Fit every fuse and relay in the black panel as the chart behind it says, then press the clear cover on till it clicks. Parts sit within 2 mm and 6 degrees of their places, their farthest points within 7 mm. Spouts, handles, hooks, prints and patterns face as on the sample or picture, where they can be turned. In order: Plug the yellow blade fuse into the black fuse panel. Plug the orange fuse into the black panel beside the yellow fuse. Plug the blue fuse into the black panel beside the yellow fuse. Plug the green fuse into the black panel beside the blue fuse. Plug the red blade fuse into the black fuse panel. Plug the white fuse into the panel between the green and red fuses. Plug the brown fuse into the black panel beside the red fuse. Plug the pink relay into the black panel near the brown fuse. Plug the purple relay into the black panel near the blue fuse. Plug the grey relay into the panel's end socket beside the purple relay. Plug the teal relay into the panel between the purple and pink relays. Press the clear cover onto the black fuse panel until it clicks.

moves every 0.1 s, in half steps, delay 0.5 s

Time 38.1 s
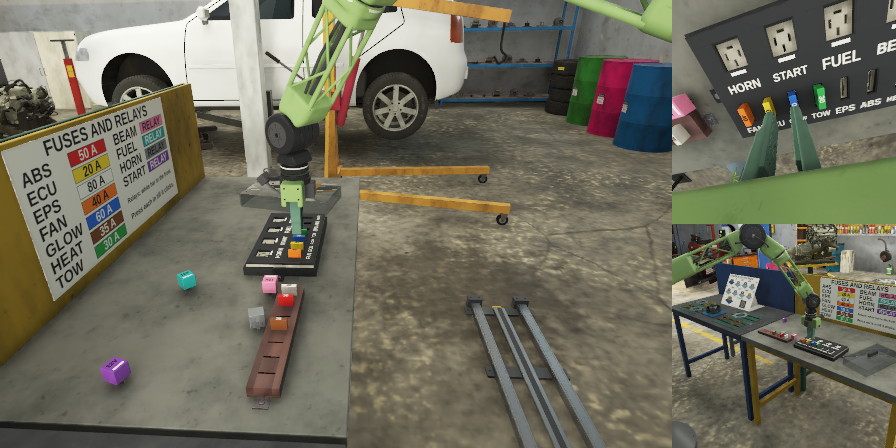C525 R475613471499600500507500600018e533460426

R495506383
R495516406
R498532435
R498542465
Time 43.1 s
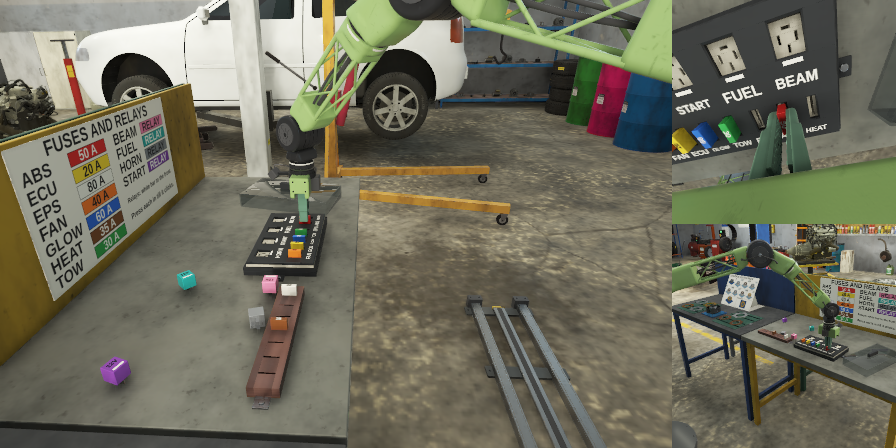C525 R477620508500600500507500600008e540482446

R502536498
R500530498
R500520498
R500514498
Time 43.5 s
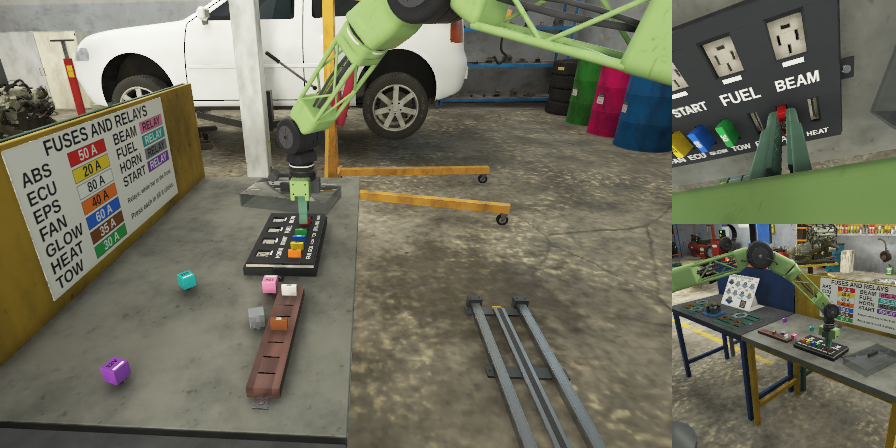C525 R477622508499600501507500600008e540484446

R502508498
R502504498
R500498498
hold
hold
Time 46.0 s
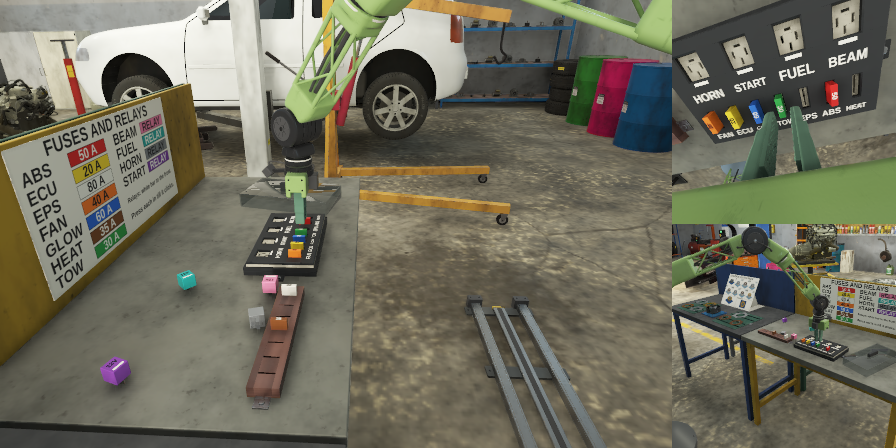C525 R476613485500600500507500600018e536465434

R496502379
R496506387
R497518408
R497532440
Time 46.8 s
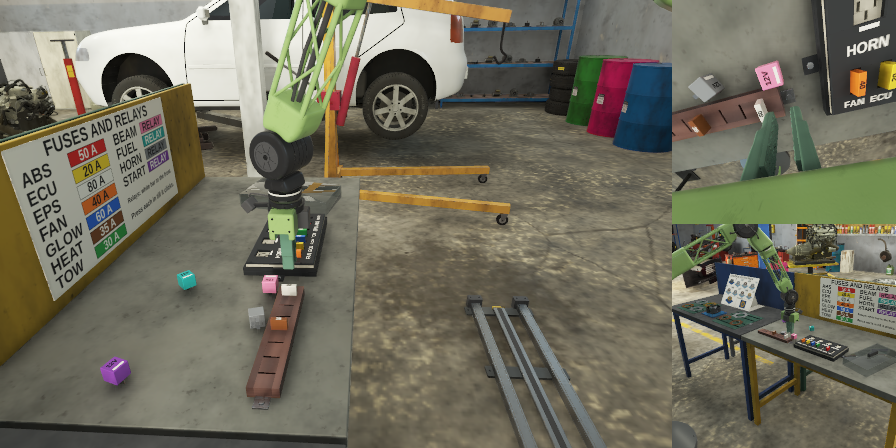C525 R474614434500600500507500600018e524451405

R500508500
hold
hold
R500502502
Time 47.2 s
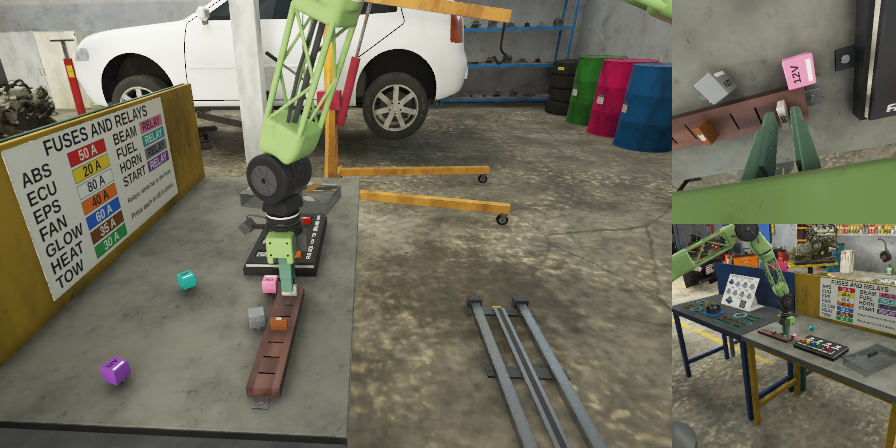C525 R474622430500600500507500600018e521456404

hold
R500500500
R500500500500500500482
R500500500
hold
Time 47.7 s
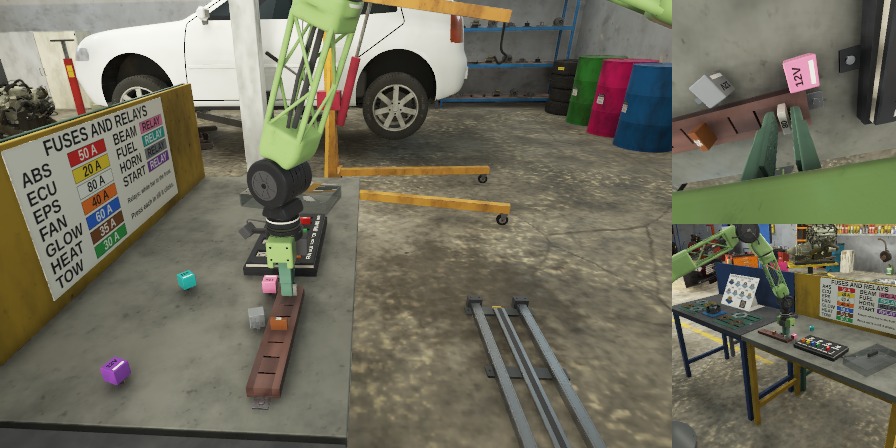C525 R474623429500600500507500600018e520457404

hold
R500498500
R500484500
R500464500
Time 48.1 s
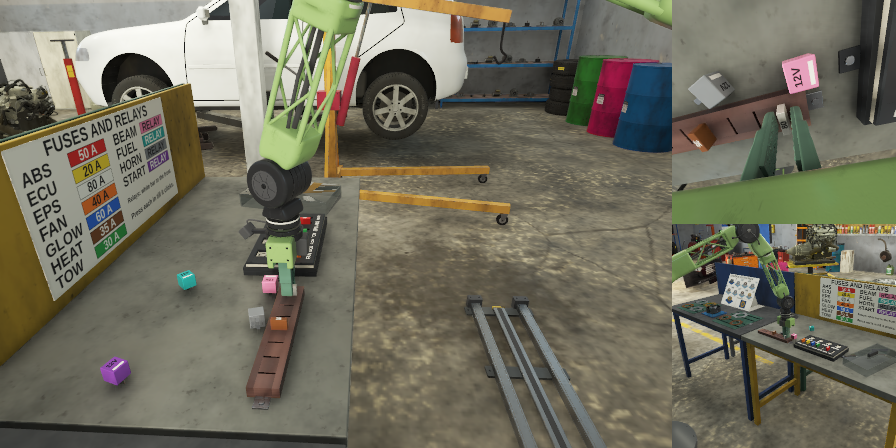C525 R474623430500600500507500600017e520457405

R500446520
R502438547
R504454580
R503478604
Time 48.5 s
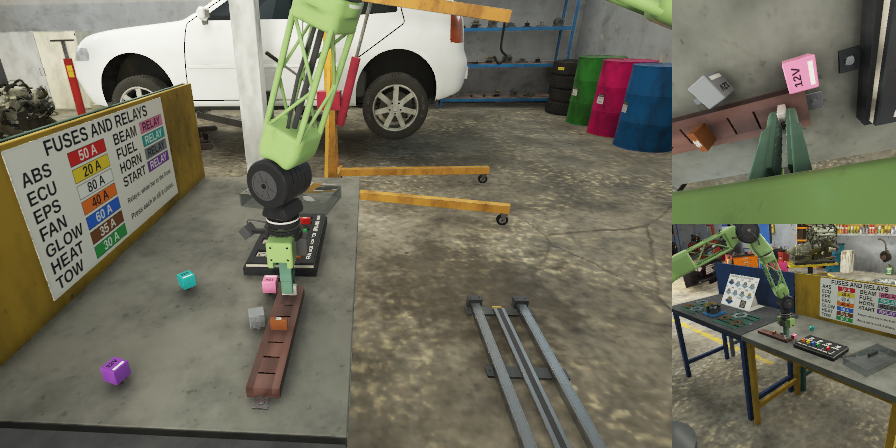C525 R474623430500600500507500600008e521456404

R504496621
R505498627
R505500627
R504502625
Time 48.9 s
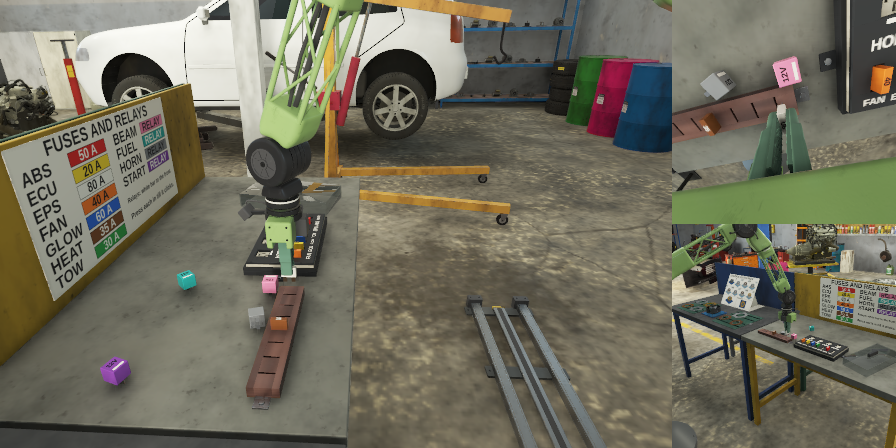C525 R474613434500600500507500600008e525450406

R504502625
R504502621
R503510606
R503522586
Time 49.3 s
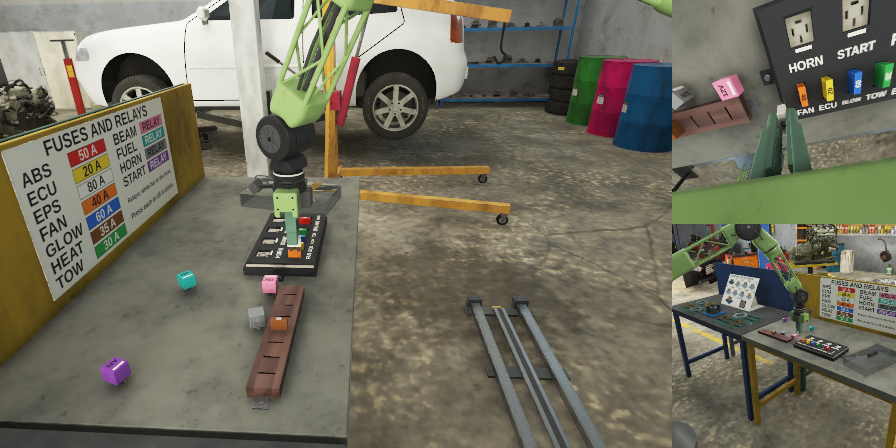C525 R475610459500600499507501600008e531454420

R500528553
R500530522
R501524504
R500514500
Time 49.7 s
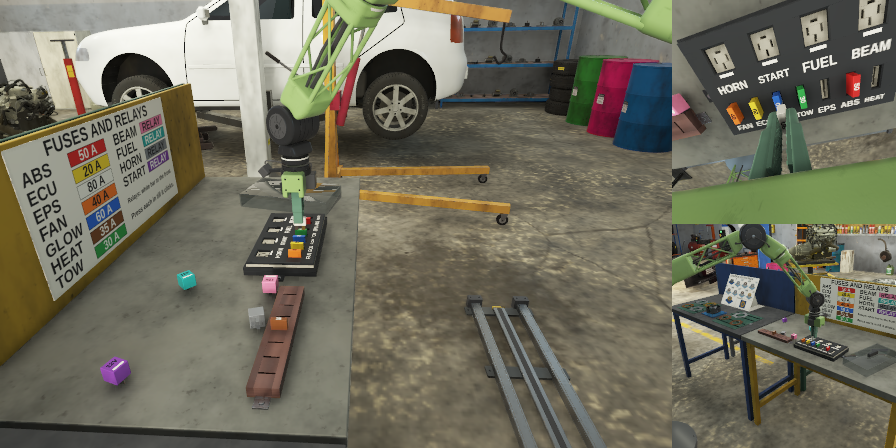C525 R476610487500600499507501600008e537464434

hold
hold
hold
R500504500
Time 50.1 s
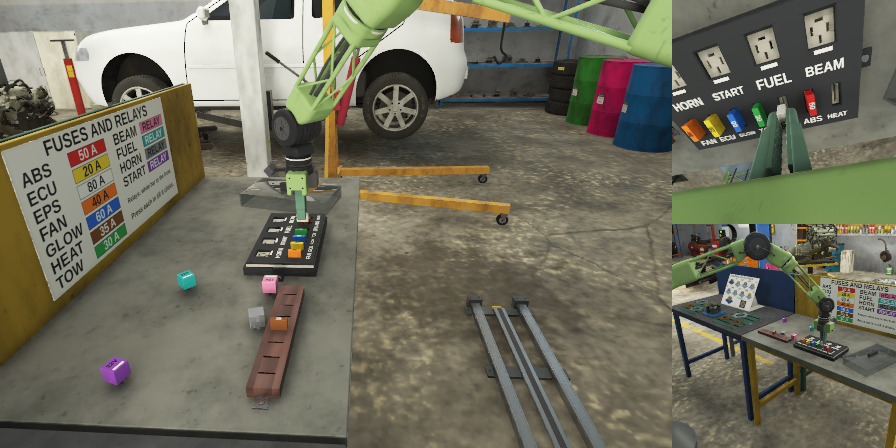C525 R476616499500600500507500600008e538475441

R500508500
R500514500
R500518500
R500522500
R500524498
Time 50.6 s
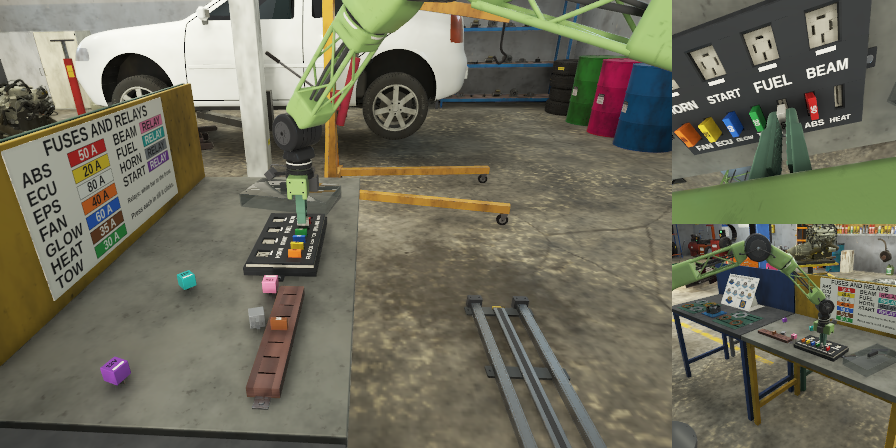C525 R476617499500600500507500600008e538475441

R502526498
R502528498500500500500
R502534498
R500534498
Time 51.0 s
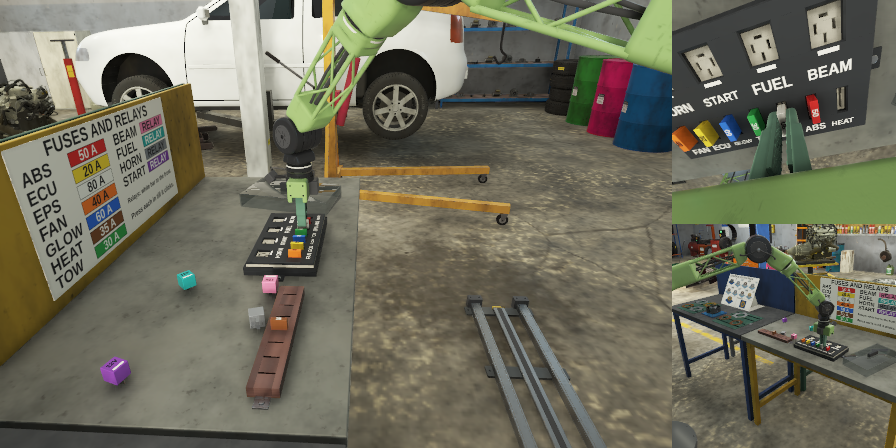C525 R476620499500600500507500600008e538477442

R500536498
hold
R502526498
R502512498
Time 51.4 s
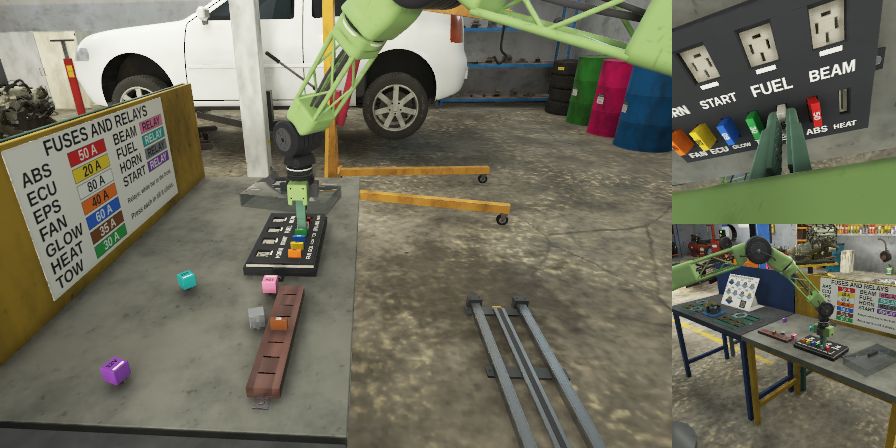C525 R476622499500600500507500600008e537479442

R502506498
R500500498
hold
hold
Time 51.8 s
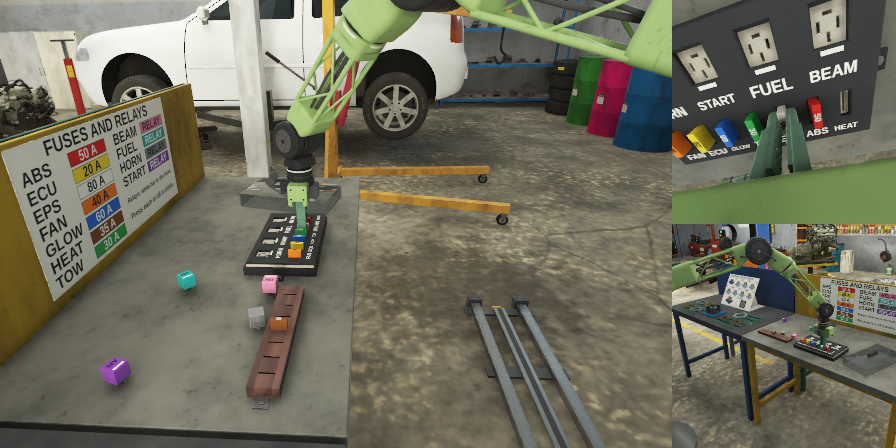C525 R476622499500600500507500600008e537479442

R502498498500500500510
hold
R500500500
hold
R500490500
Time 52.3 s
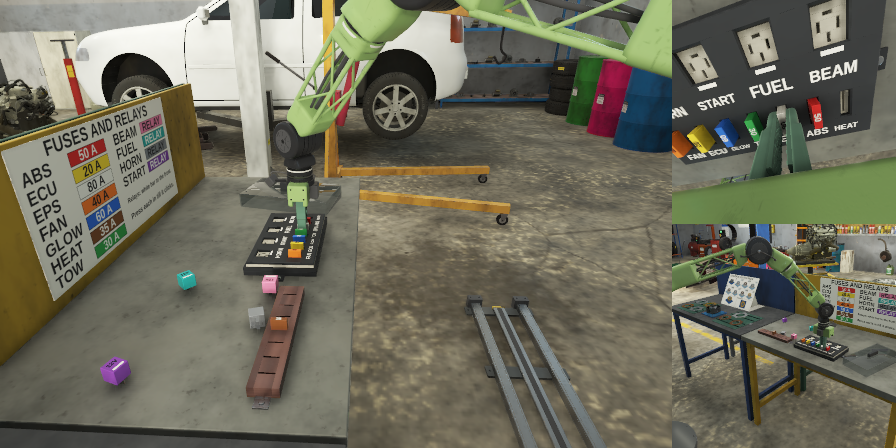C525 R476622499500600500507500600008e538478442

R500468500
R500458478
R497462436
R494472401
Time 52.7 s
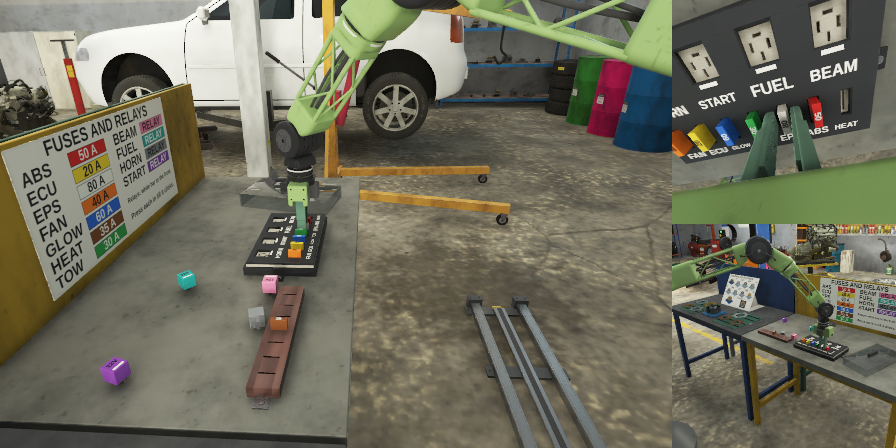C525 R476622499500600500507500600018e538478442

R495488383
R494500377
R495500373
R495498371
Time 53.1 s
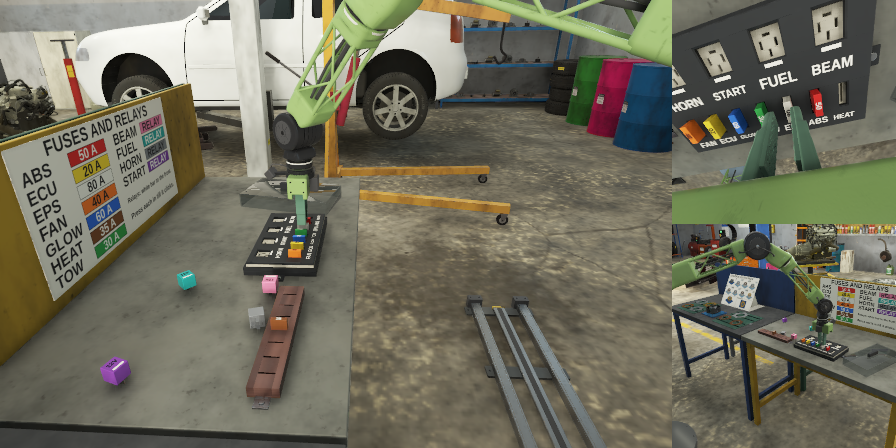C525 R476615496500600500507500600018e538473440

R495498373
R495502373
R495500373
R495500373
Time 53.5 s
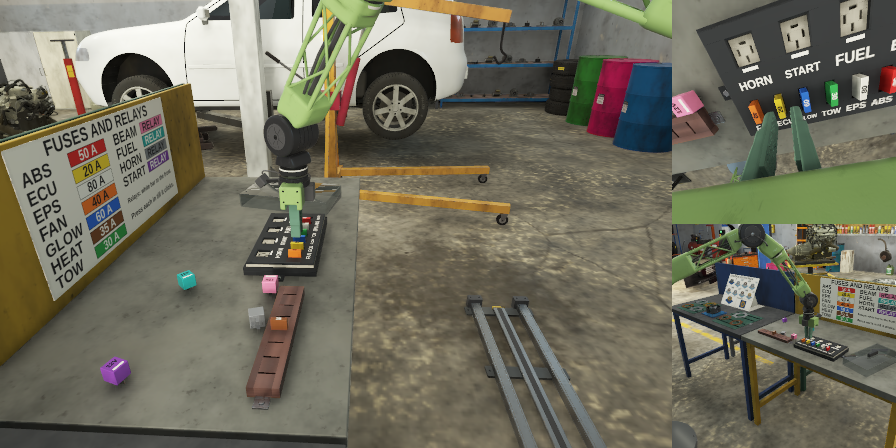C525 R475613466499600501507499600018e532458424

R493500373
R492502377
R495506385
R497518406
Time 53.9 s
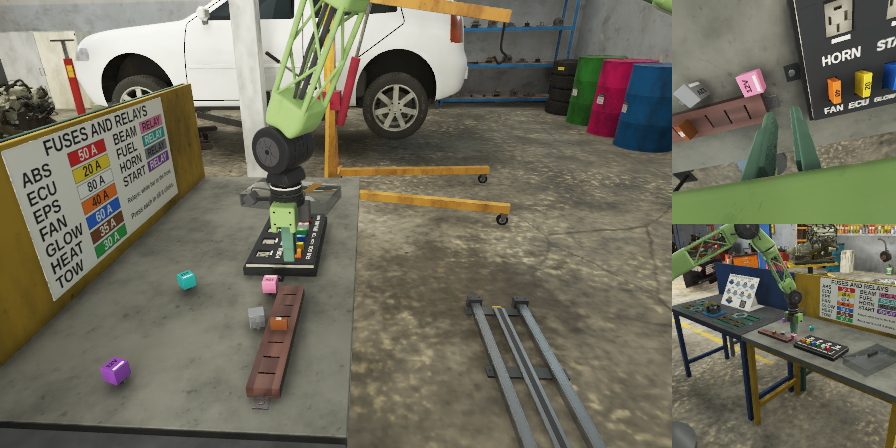C525 R474613439499600501507499600018e526450408

R497534436
R498542467
R500540488
R500528498
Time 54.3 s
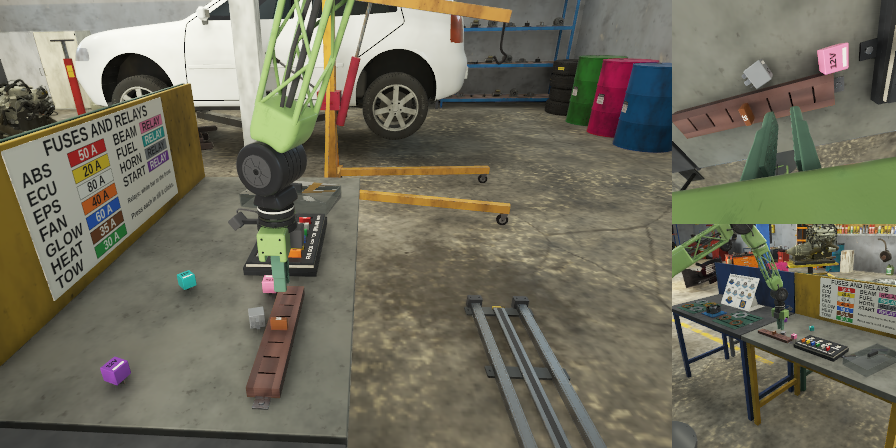C525 R472613412499600501507499600018e519446391

R500516502
R500508502
R500502500
hold
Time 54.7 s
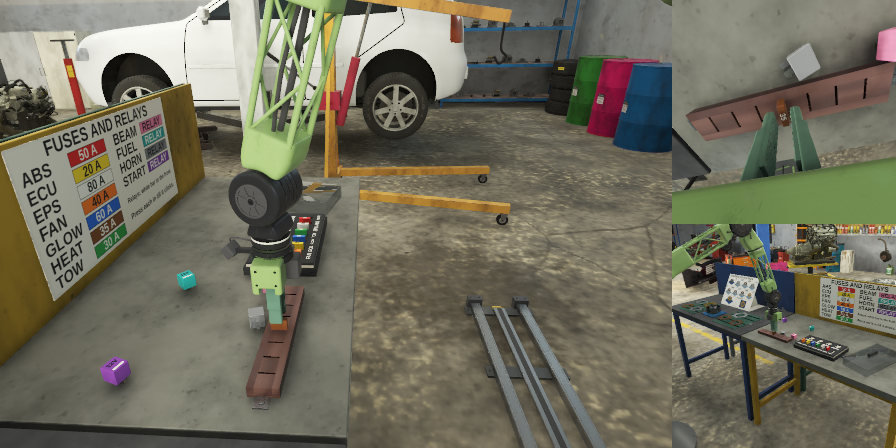C525 R472620403500600500507500600018e515450386

hold
hold
R500500500500500500482
hold
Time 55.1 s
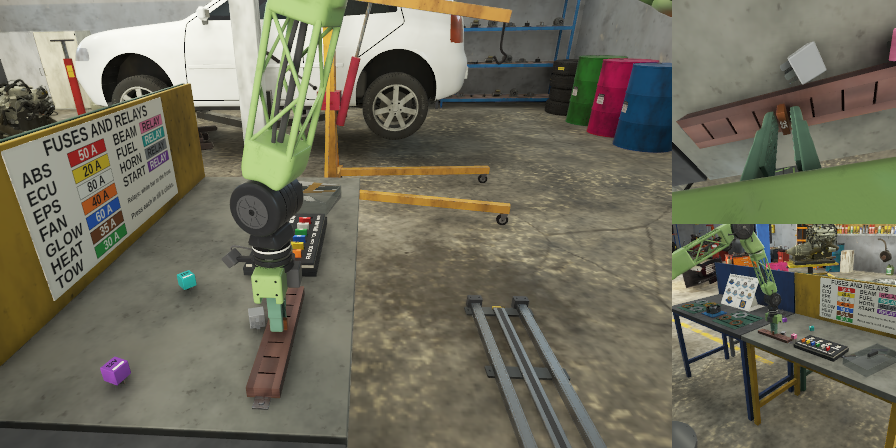C525 R472623403500600500507500600018e514453386

hold
hold
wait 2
R500488500
R500468500
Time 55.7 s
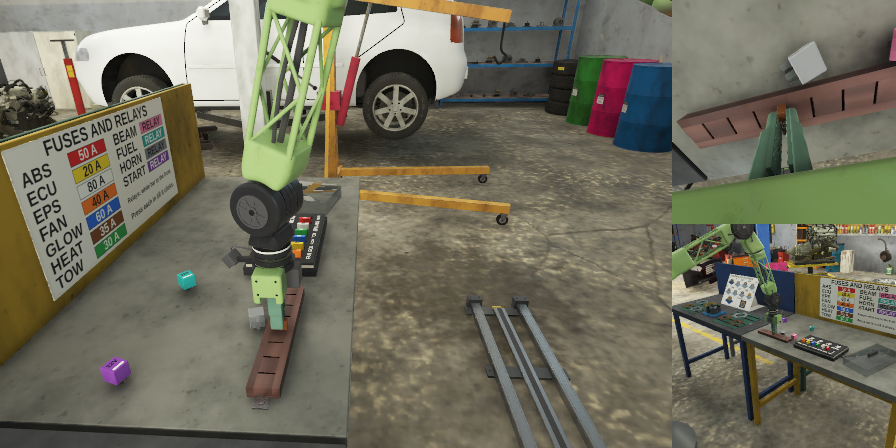C525 R472623403500600500507500600008e514453386

R501450514
R503440541
R503448574
R506472603
R504492621
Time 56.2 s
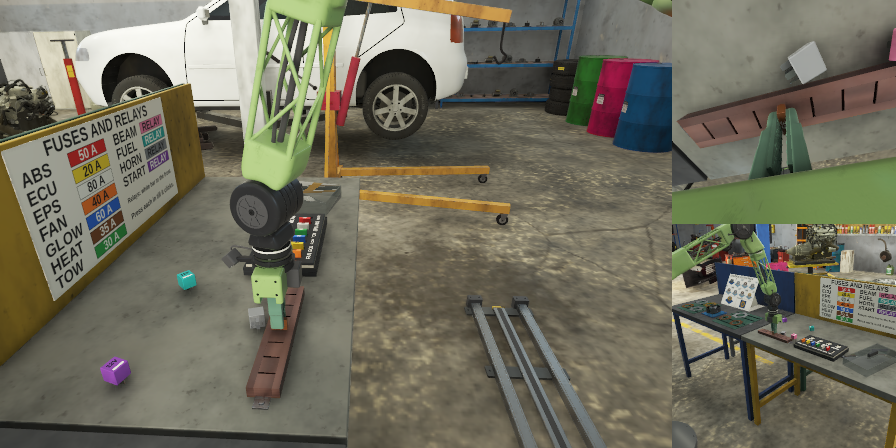C525 R472623403500600500507500600008e514453386

R507500627
R507498629
R507500629
R507502629
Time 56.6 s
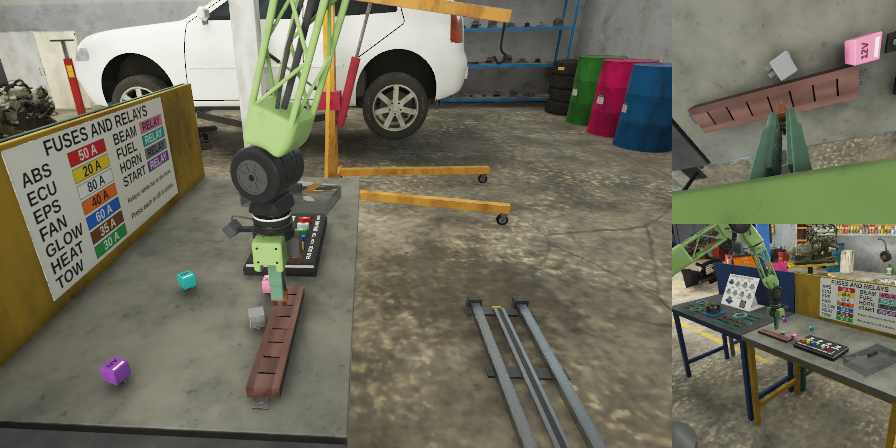C525 R472611411500600500507500600008e520445390

R507500629
R505500627
R505502627
R505500627
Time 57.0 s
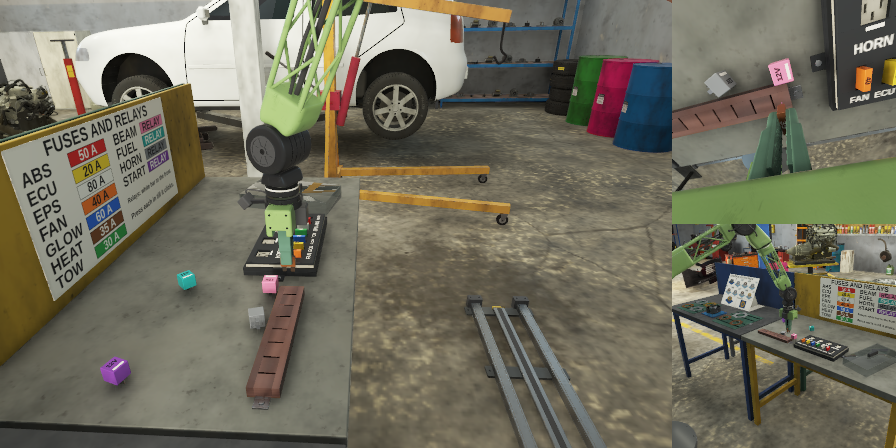C525 R474610438500600500507500600008e527448407

R507502629
R507500629
R505502627
R505508615
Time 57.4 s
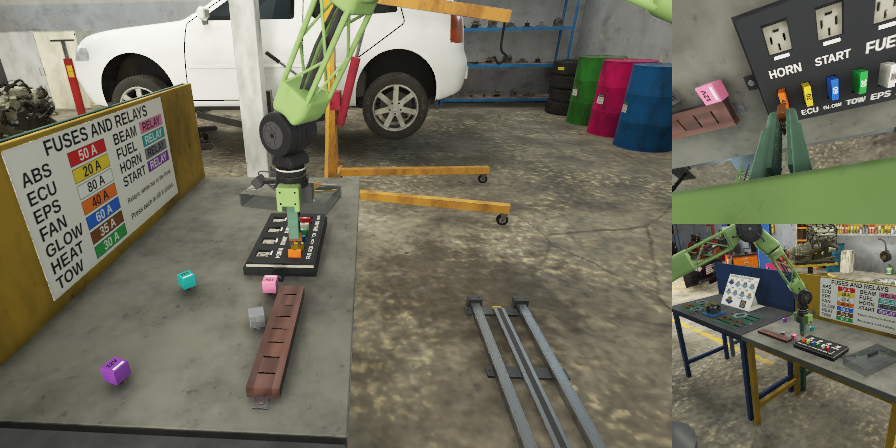C525 R475610470500600500507500600008e534459427

R505518596
R504526568
R500530533
R498526510
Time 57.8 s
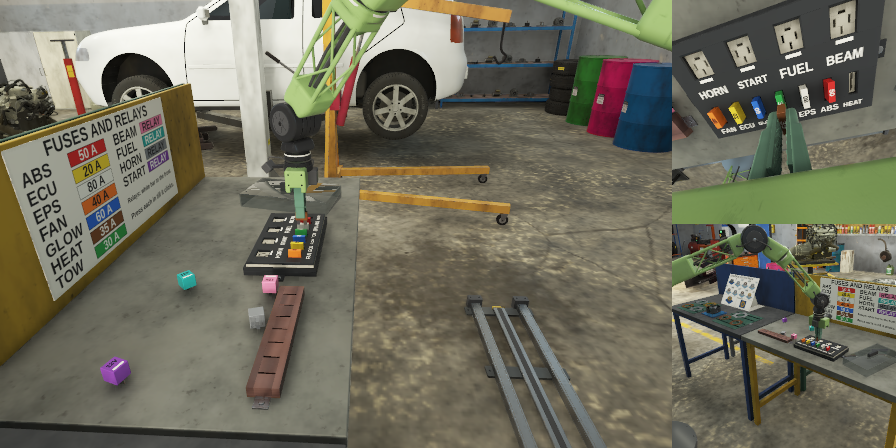C525 R477610495500600500507500600008e539468438

R500518500
R500508500
R500502500
hold
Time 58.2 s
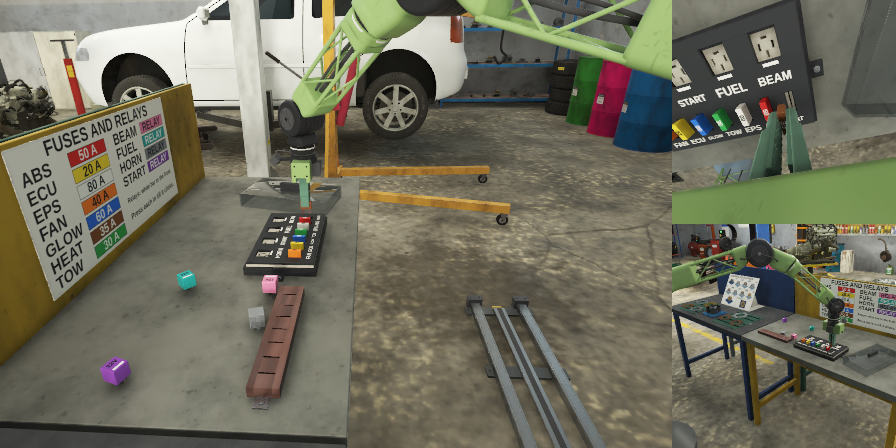C525 R478614517500600500507500600008e543484450

hold
hold
R502502498
R502506498
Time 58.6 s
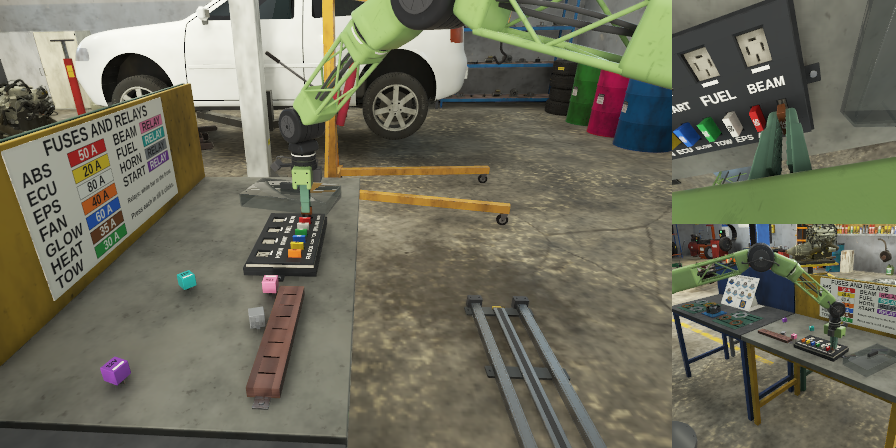C525 R477617517500600500507500600008e542486450

R500512498
R500518500
R500522500
R500524500
R500526500
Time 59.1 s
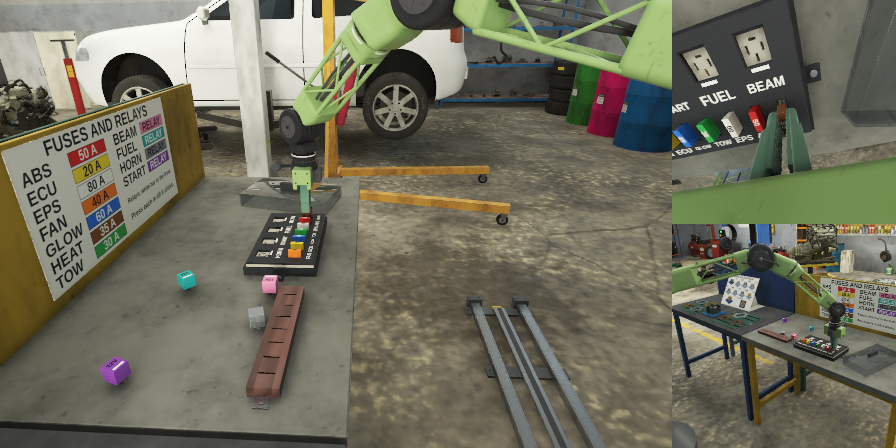C525 R478618517500600500507500600008e542486450

R500530498
R500534498
R500534498
R502536498
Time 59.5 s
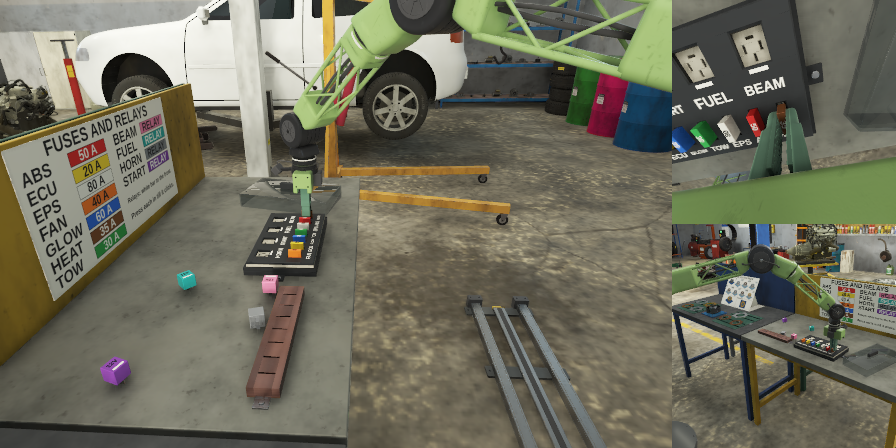C525 R478620517500600500507500600008e542488450

R502538498
R500530498
R500520498
R500514498
